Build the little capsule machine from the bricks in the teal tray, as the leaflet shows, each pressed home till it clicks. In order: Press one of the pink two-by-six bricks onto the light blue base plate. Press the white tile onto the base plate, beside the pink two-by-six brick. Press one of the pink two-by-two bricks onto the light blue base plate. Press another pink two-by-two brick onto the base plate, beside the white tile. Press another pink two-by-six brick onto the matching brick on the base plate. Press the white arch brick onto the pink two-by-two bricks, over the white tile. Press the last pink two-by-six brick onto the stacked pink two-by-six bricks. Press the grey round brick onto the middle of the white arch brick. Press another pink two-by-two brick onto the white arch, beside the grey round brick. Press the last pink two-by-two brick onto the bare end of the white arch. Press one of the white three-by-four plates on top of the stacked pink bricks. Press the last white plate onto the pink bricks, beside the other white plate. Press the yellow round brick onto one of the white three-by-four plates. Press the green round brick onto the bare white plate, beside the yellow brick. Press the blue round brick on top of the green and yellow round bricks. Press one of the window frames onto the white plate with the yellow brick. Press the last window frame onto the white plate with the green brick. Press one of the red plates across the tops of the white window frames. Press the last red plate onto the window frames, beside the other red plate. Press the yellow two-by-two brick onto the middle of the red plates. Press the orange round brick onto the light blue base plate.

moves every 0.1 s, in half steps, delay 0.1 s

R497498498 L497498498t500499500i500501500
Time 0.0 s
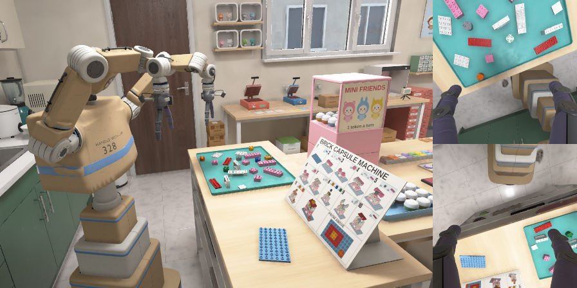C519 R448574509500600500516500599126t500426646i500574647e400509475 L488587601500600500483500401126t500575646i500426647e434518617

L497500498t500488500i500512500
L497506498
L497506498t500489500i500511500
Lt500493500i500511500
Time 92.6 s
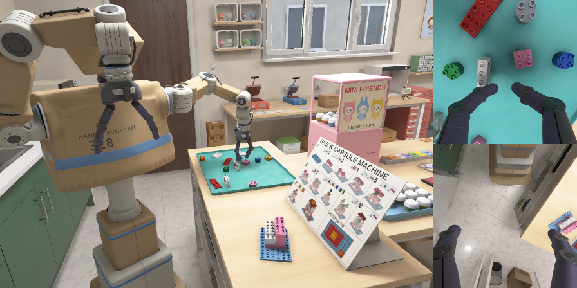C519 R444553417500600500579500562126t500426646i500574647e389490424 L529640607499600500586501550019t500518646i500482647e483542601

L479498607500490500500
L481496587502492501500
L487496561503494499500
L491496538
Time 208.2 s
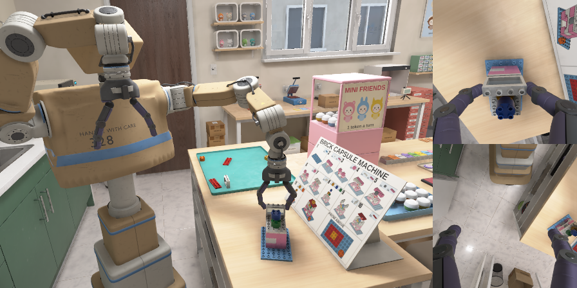C519 R440553424500600500580500560126t500426646i500574647e386490432 L544630460500600499599500485057t500537646i500463646e525540508

L496520502
L496514502500500500500
hold
hold
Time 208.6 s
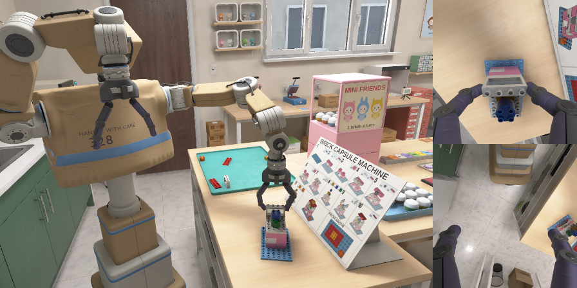C519 R440553424500600500580500560126t500426646i500574647e386490432 L544631461501600499599499485057t500537645i500463646e525541508

L497504501t500482496i500527494
L497496501500500500500t500494499i500510499
L497496501t500501500i500499500
Lt500503500i500498500
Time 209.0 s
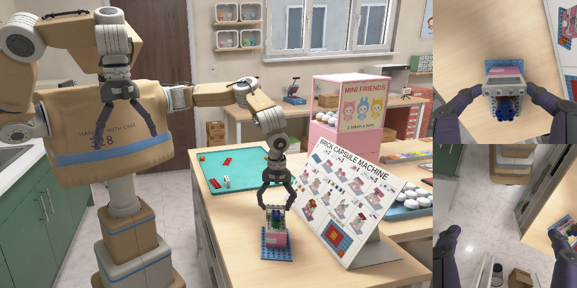C519 R441553424500600500580500560126t500426646i500574647e386490432 L545631460500600499599500485059t500537645i500461646e525541508

L494496501t500505500i500496500
Lt500507500i500495500
Lt500505500
Li500498501
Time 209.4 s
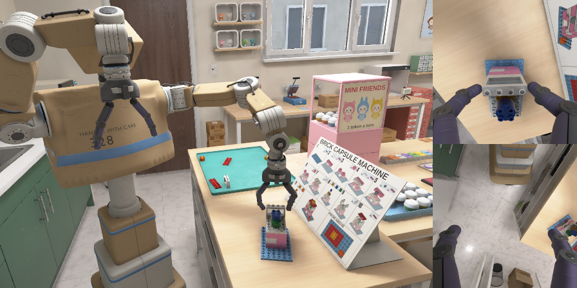C519 R441553424500600500580500560126t500426646i500574647e386490432 L544631460500600499599499485069t500543646i500457646e526541508

Lt500500501
L496494502
L495478504i500501500
L496460509500502500500t500502500i500498500
L495454538500508500500
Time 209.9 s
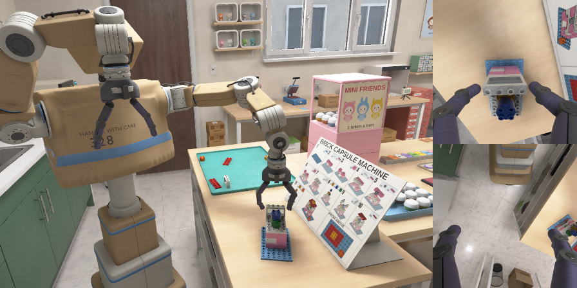C519 R441553424500600500580500560126t500426646i500574647e386490432 L544629460501600499599499485072t500544646i500456647e526540509

L494462571500516500500
L494490600500522500500
L492520616502528501500e521502603
L488536618502530501500
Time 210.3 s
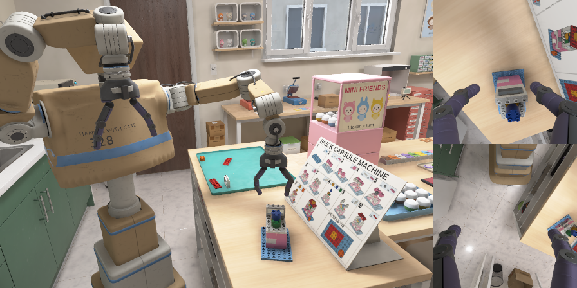C519 R441553424500600500580500560126t500426646i500574647e386490432 L544623474501600498597499474075t500546646i500454647e530536525

L483538619502532501500
L476538622502534501500
L470536620502536501500
L465532617502536501500
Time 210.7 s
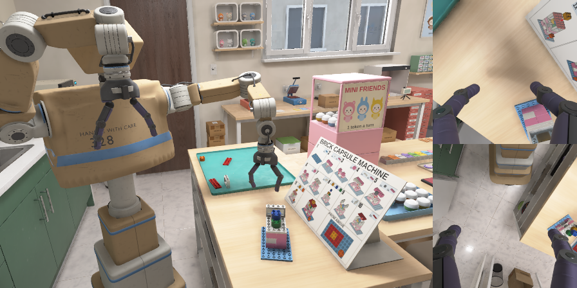C519 R441553424500600500580500560126t500426646i500574647e385490432 L541632501500600498587499452075t500546646i500454647e531540550

L459530615502536501500
L451528617502538501500
L446524613500538500500
L440518611501538498500e429524602
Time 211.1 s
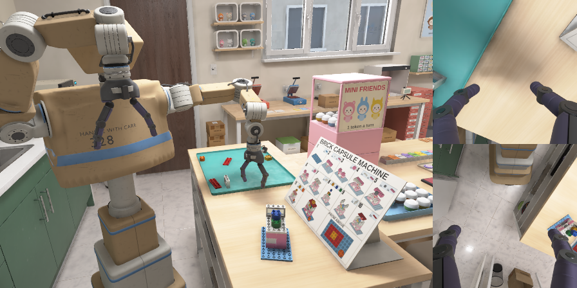C519 R441553424500600500580500560126t500426646i500574647e385490432 L532639526499600499571500429075t500546646i500454647e523549575

L434514612503538499500e422494592
Re504500501 L433504610503536499500e413470583
L432494609500534500500
L431486610500534500500
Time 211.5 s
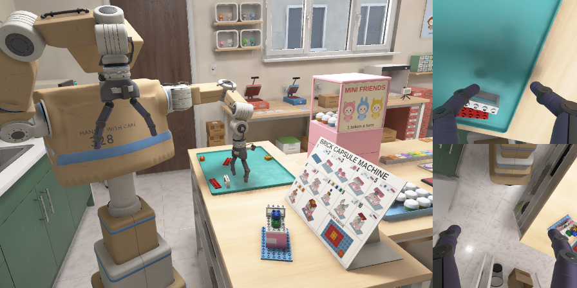C519 R441553424500600500580500560126t500426646i500574647e386490431 L517643553500600499545499411075t500546646i500454647e498548601

L429480609502532501500
L434476602502528501500e376450538
L438472596500524500500e381438520
L455476571500518500500e412450507
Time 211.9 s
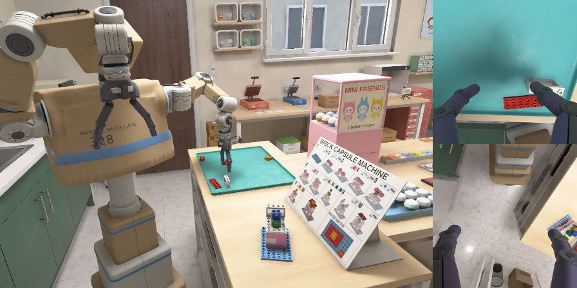C519 R440553425500600500580500560126t500426646i500574647e386490432 L502638576500600500524500403075t500546646i500454647e469538610

L471484548500512500500e450460499
L486492524e483474496
L494496508
hold
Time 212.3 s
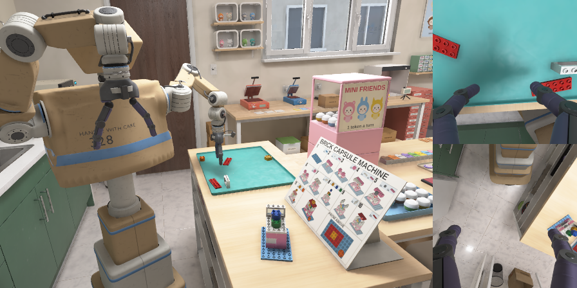C519 R440553424500600500580500560126t500426646i500574647e386490432 L497636585500600499517499401075t500546646i500454647e463532610

hold
B501499500
B507497500
B517493500
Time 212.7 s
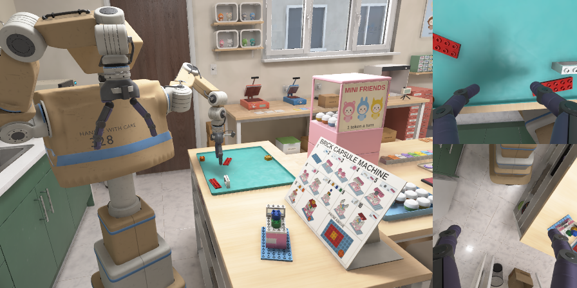C519 R440553424500600500580500560126t500426646i500574647e386490432 L497636585500600500517500401075t500546646i500454647e463532609

B527488500
B536484500
B541481499
B542481499
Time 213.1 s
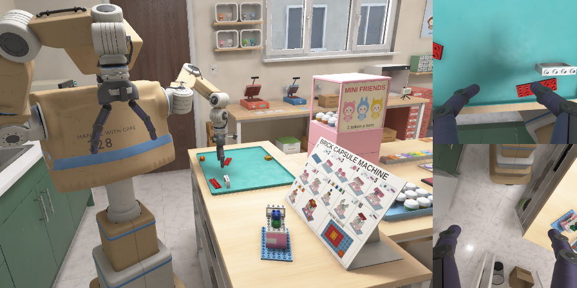C519 R443553413500600500580500560126t500426646i500574647e389490420 L500636574500600499517499401075t500546646i500454647e466532598

B539482500
B535484500
B526488500
B515493500
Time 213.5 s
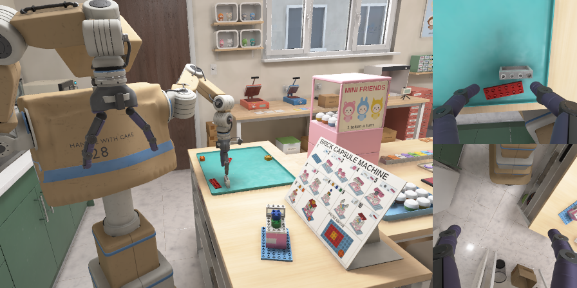C519 R448553392500600500580500560126t500426646i500574647e393490400 L504636553500600500517500401075t500546646i500454647e470532577

hold
hold
hold
hold
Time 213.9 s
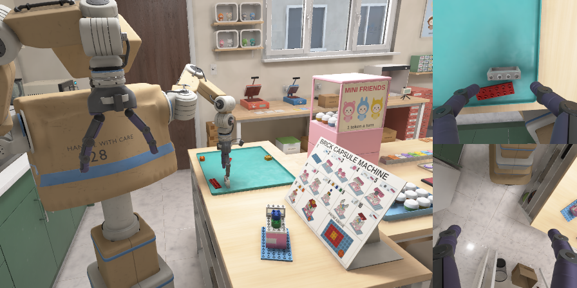C519 R448553391500600500580500560126t500426646i500574647e393490398 L505636551500600499517499401075t500546646i500454647e470532576

hold
hold
hold
hold
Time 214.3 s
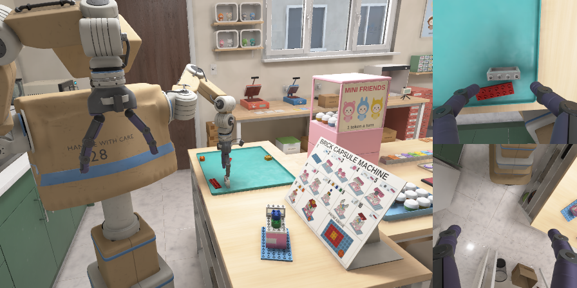C519 R448553390500600500580500560126t500426646i500574647e393490398 L505636551500600500517500401075t500546646i500454647e470532576

hold
hold
L500518500e517506500
L503540502e534512500
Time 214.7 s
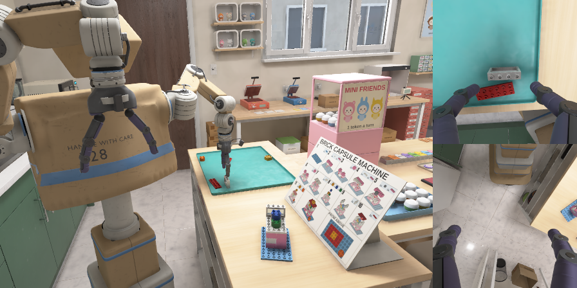C519 R448553390500600500580500560126t500426646i500574647e393490398 L505636551500600500517500401075t500546646i500454647e470532576

L502544504e534512500
L501538503t500495500i500505500e533510498
L499522502501500498500e524504497
L494510501e514498497
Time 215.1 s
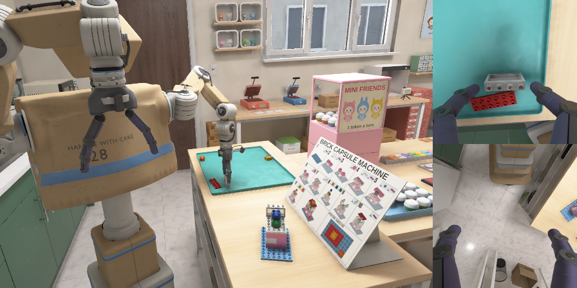C519 R448553390500600500580500560126t500426646i500574647e393490398 L506645552500600499517500401074t500545646i500455647e478534575

L494502501t500496500i500505500e509498497
Lt500495500i500505500
Li500505500
Lt500500499i500501500
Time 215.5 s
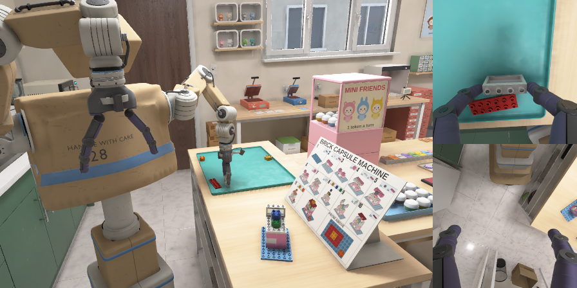C519 R448553390500600500580500560126t500426646i500574647e393490398 L506647552500600500517500401062t500539646i500461647e480534575

Lt500492499i500513498
Lt500483496i500525494
Lt500476494i500534490
hold
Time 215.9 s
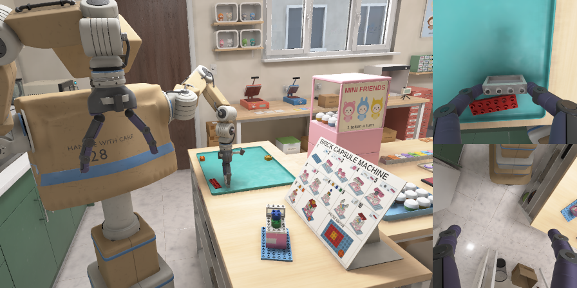C519 R448553390500600500580500560126t500426646i500574647e393490398 L506647552500600500517500401057t500537645i500463646e480534575

Lt500476494i500534490
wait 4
L502482497e509480494
L511468488500498500500e524464487
L533470460500490500500e551478482
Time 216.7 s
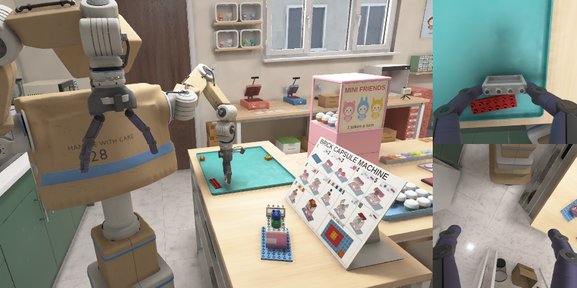C519 R448553390500600500580500560126t500426646i500574647e393490398 L507644551500600500517500402057t500537645i500463646e482530574

L557478432500482500500e579502477
L571488415500478500500e597522470
L576496409500474500500e598534464
L578498406500468500500e598546454
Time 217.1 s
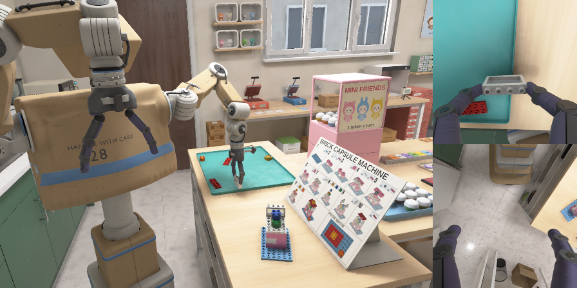C519 R448553390500600500580500560126t500426646i500574647e393490398 L520641536500600500530500405057t500537645i500463646e496531569

L578496406501466498500
L576494409501466498500
L577494407500464500500
L575492406498464499500
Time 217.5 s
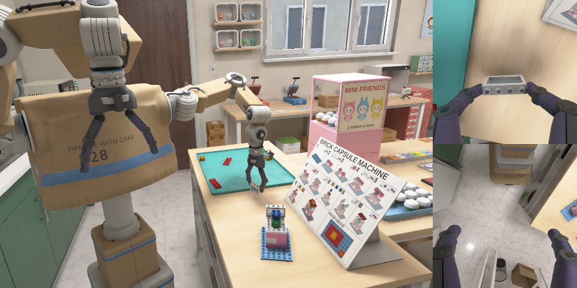C519 R448553390500600500580500560126t500426646i500574647e393490398 L540641514499600500556501417057t500537645i500463646e520543555

L575492403499462497500
L566488405501464498500
L557480403501464498500e551532409
L534468409501466498500e539514415
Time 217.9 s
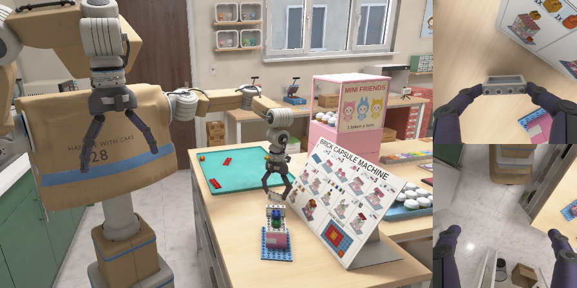C519 R448553390500600500580500560126t500426646i500574647e393490398 L555639492499600500577501437057t500537645i500463646e533553536

L513456419501472498500e530486428
Re508504506 L496448424501474498500e522464433
Re505504506 L485432419499470497500e519442430
L473420416499468497500e511432428
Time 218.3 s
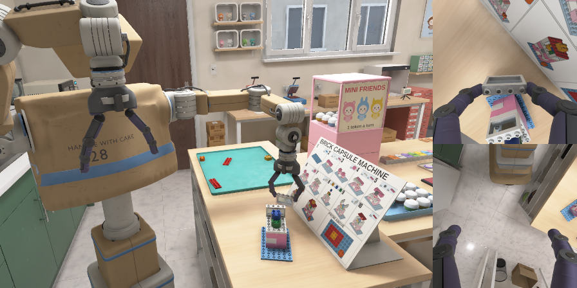C519 R448553390500600500580500560126t500426646i500574647e393490398 L556630477499600500588501452057t500537645i500463646e537549525

L466412413501468498500e506428421
L461418417502470501500e498430423
L457424414499472502500e487424420
L455442415500476500500e479426417
